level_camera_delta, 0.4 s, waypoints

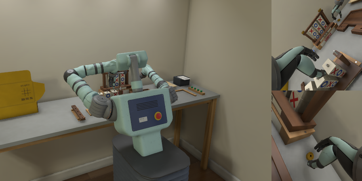R 26 689 2022, -1 100 0, -72 0 69, 41, tips 13 12 105, 18 66 106, 4 66 105. L -159 550 1605, 0 100 0, 37 0 -93, 42, tips 13 -12 105, 18 -67 105, 4 -68 105. Base. Camera 1526, 1 34 94, 100 -2 0

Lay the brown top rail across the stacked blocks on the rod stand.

R499500500500500500499t500500500i499500500m500500500 L401525500500556500501t500501500i500499500m500500500 B500500500
